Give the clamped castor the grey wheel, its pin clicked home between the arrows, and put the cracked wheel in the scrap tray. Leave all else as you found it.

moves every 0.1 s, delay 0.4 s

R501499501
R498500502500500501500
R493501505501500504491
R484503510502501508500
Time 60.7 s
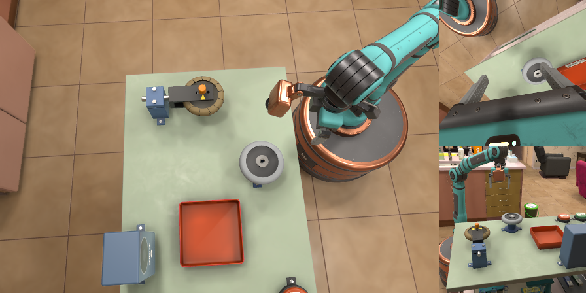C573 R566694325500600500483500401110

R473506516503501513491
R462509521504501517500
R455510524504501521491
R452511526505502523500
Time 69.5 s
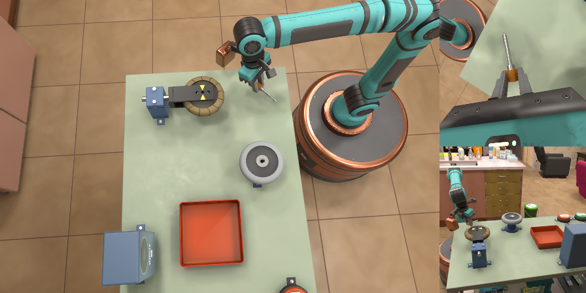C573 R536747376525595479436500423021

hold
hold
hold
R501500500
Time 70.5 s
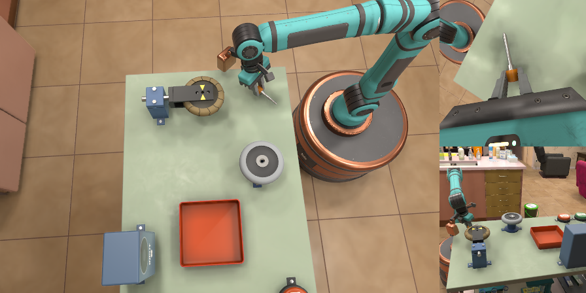C573 R537753376526594479436500423021

R501499501
hold
hold
hold
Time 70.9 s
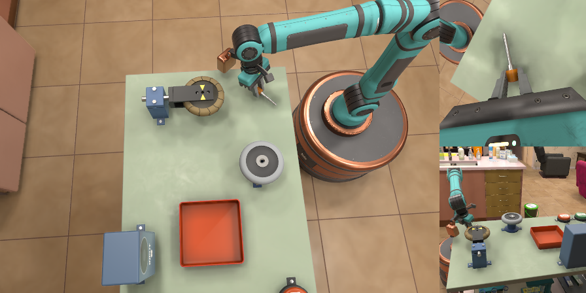C573 R537754376526594478436500423021

hold
hold
R501499500500500500519
hold
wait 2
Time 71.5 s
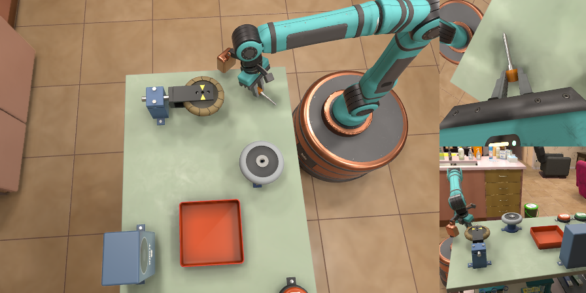C573 R537754376526594478436500423021

R501497501
R501492501
R499483501499499501500
R495472502498498503500
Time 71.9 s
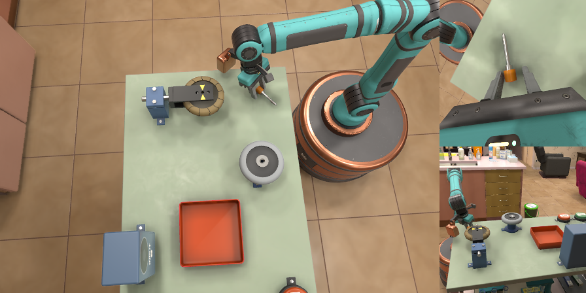C573 R537754376526594478436500423040

R486466503495497506500
R476466505491494510500
R468470506488492513500
R463476507486491514500
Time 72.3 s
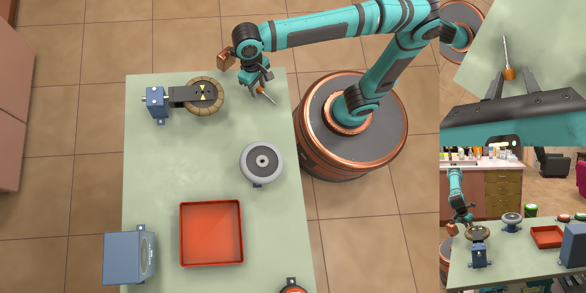C573 R536750376525594478437499423040

R462481507486491515500
R461484507486491515500
R462483507486491516500
R462483507485491516500
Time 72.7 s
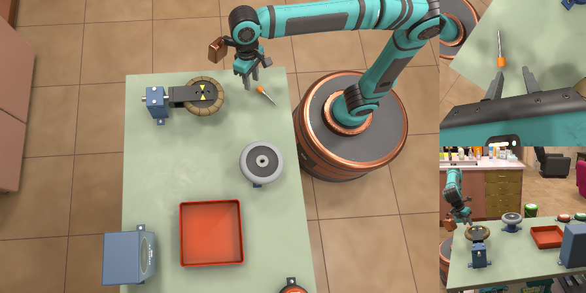C573 R524739378514593466446478418040

R463483507485491515500
R463483507485492515500
R464483507486492515500
R466484507487492514500
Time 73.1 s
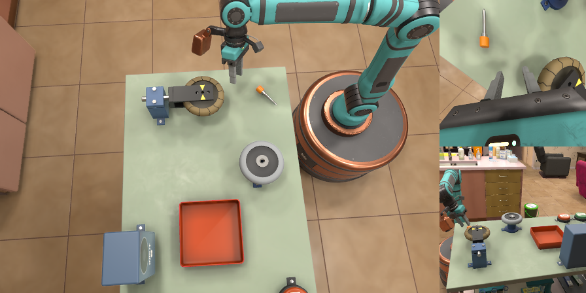C573 R512734380503588453460458419040

R471486506489493513500
R476488505490494510500
R483490503492496508500
R488493502495497505500
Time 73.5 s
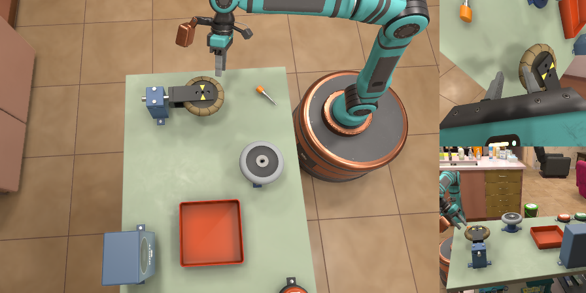C573 R498728383494577437479437425040

R493495501497499504500
hold
R500498500499500501500
hold
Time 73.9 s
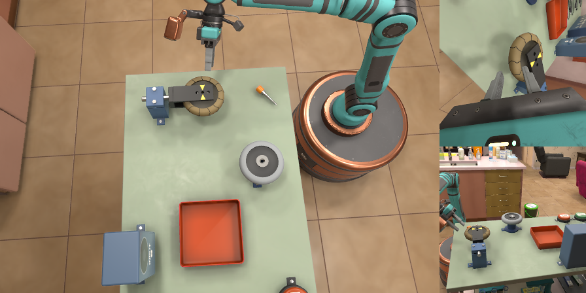C573 R492725384491571431489430429040

hold
hold
hold
R502499499
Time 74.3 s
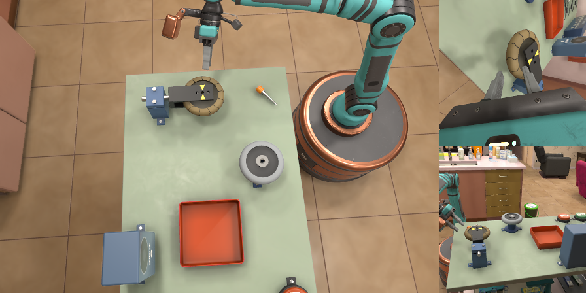C573 R491725384490570430490429430040

hold
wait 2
R501501497
R500504494
R499510489
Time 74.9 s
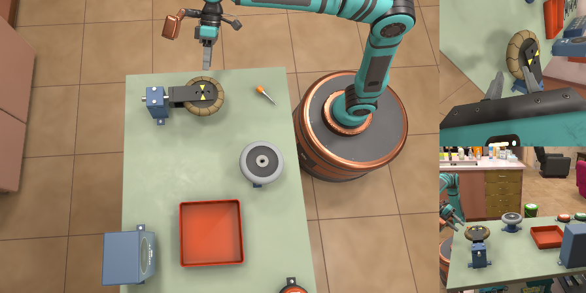C573 R491725384490570430490429430040

R498513485
R498514485
R499512486
R500509490
R500506493
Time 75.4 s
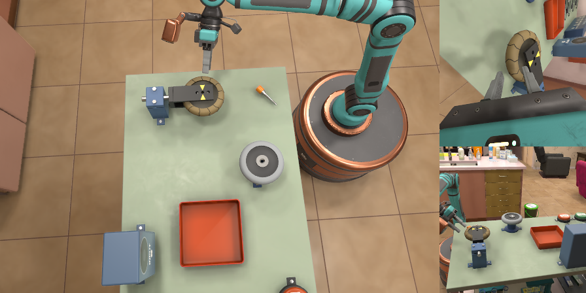C573 R490728380490570430490429430040

hold
R501500499
hold
R502499500500500500460
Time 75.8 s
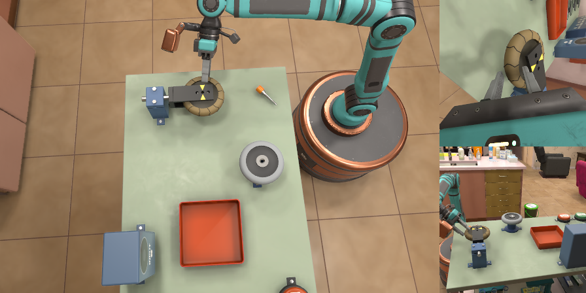C573 R489732376490570430490429430040

hold
hold
hold
hold
